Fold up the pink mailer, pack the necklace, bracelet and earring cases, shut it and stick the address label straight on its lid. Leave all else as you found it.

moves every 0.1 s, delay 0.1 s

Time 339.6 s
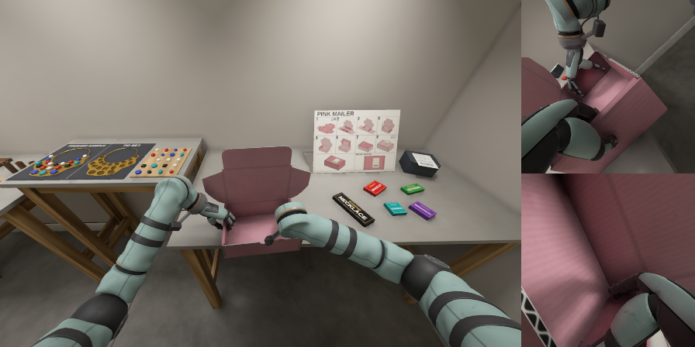C539 R526631340531595506480500598081t515489603i518589604m505590605e585598285 L469626334502600500401502484004t514455601i518439605m504438605e421612272

R503499500
R505499501t495501500m497499501
R507500501t495501500
R507500501m496499501
R507500501t493501499
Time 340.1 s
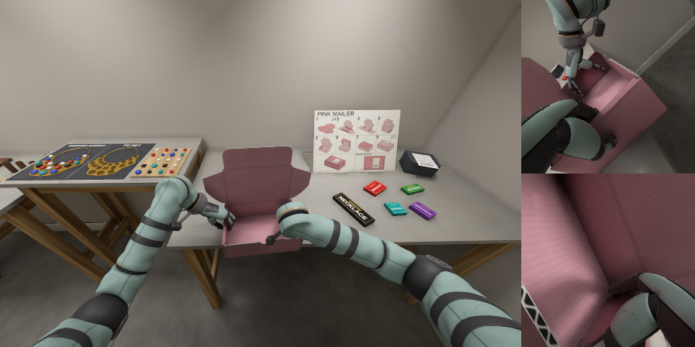C539 R526630340530595506480500598081t516490603i518589604m506591605e586598285 L469626334502600500401502484004t514455600i518439605m504438605e421612272

Rt492501499m495498500
Rt491500499
Rm494497500
Rt488502499
Rt490502499m493497501
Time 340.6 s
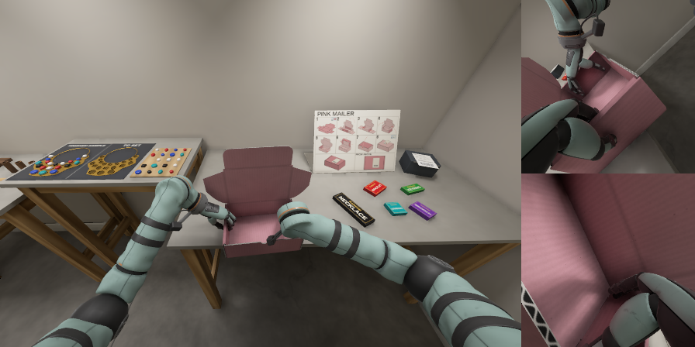C539 R527630340530595506480500598081t517490603i518589604m506591605e587598285 L469626334502600500401502484004t514454600i518438605m504437605e421612272

Rt490503499
Rt492503499m493496501
Rt489503499m492495501
R504500501500501500500t489504499m492494501
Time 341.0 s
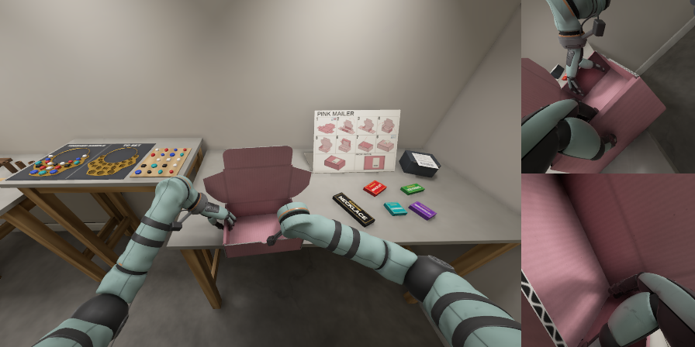C539 R527631340530595506480500598081t516491603i518589604m505592605e587598285 L469626334502600500401502484004t514454600i517438605m504437605e421612271

R495499503498497505500m492493501 L497506500
R482498504496492512500t493504500 L497504500500499502500
R471499504495488517500m496495500 L498503499500497502500
R465501504494486519500t501498501m503502500 L498502499499497502500
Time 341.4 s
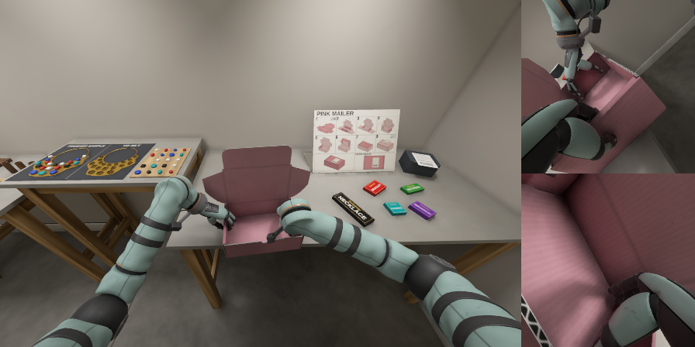C539 R521631341518598505472501596081t507494602i518589604m497586606e586597285 L468626334502600501401502483004t514454600i518438605m504437605e420612271

R465501504495487519500t502496501m505504500 L497501499499497502500
R469501505496488518500t502496500 L498500500
R479501511497492512500t502497500m504502499 L499499509e508497506
R491499521499499506500t504498500 L499500522500501501500
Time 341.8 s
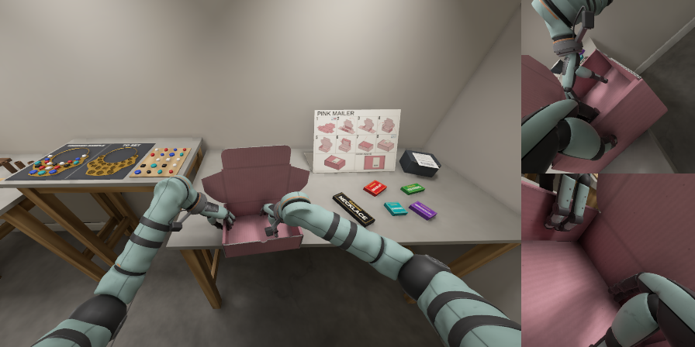C539 R507632343493600498454499589081t509491603i518589604m502589606e585598285 L468626334501600500402500480004t514455601i518439605m504437605e420612271

R497499527500502502500 L499500530500502501500
R500499529500503501500m501502500 L499500533500502501500t503482489i500515496
R500498530500503500500 L499500534501503500500
R500499530501503500500m500501500 L499500534501503500500
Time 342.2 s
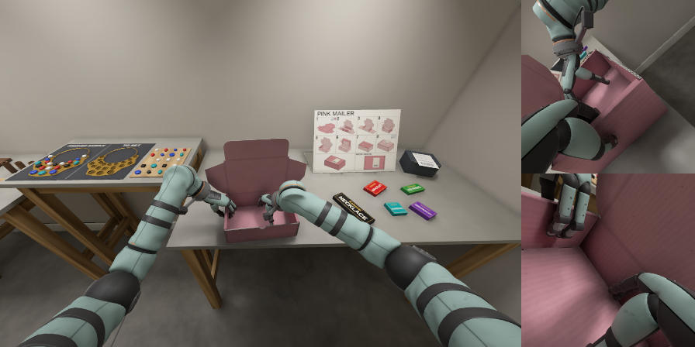C539 R505632357490599497457499590081t513489603i518589604m504590605e577594290 L468626350501600499401501484004t514455601i518439605m504438605e427603282

R500499528501503500500 L499500533501502501500
R500499526500503500500 L499500531501502501500
R500500513 L499500520
R500502496501501500500 L500500507
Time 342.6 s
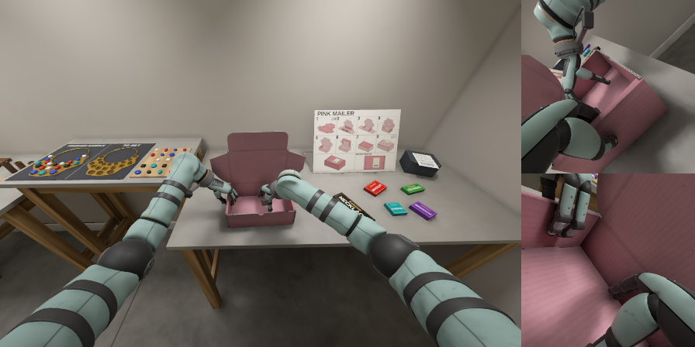C539 R505632367490599497460499592081t513489603i518589604m504590605e571591293 L468626362501600499401501487004t514455601i518439605m504438605e432592290

R501505490 L500500500501500501500
R500508494
R500508498m500499500
hold
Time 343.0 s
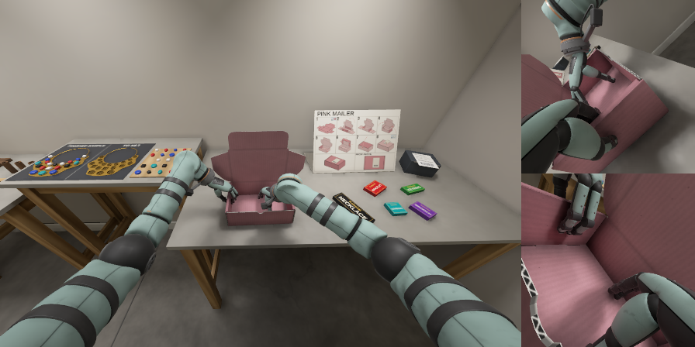C539 R505634365489599499461497592081t513489603i518589604m503591604e572593292 L468626363501600500401501488004t514455601i518439605m504438605e433590292

Rm500498501
Rm500498502
Rm500497502 L500499500500500500500
hold
Rm500497502
Lt503481488i499515496
Rm500497502
Rt500501500 Lt502490495i499508499m500504499
Rm500496502 Lt500501500i501500500m500501500
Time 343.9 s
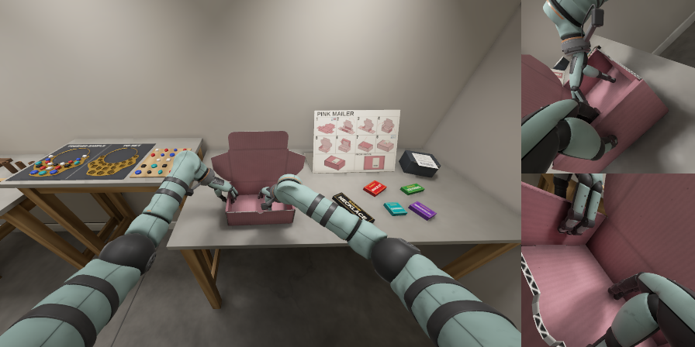C539 R505634366489599500461496592081t513489603i518589604m503591605e572593292 L468626364501600500401501488004t514455601i518439605m504438605e434590292

Rt501502501 Li500499500m500499500
Lt500501500i500498500m500498500
Lt500501500i500498500m500498500
Lt500502500i500498500m500497500
